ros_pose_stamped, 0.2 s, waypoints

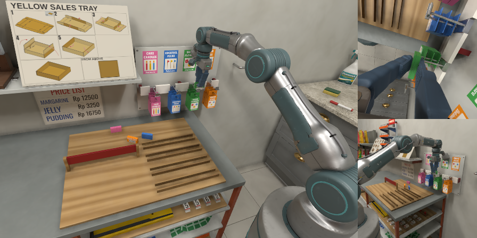R 768 -55 1062, 3 -1 -100, 99 -16 3, 13. Base. Camera -17 554 1507, 69 -44 -57, -49 -87 7
pose: {position: {x: 0.7680, y: -0.0552, z: 1.0622}, orientation: {x: 0.763, y: 0.647, z: 0.011, w: 0.012}}
gripper: {position: 0.0131}
base: {forward: 0.0000, left: 0.0000, turn_left: 0.000}

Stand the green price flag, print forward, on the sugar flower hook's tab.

pose: {position: {x: 0.7677, y: -0.0560, z: 1.0569}, orientation: {x: 0.763, y: 0.647, z: 0.011, w: 0.012}}
gripper: {position: 0.0101}
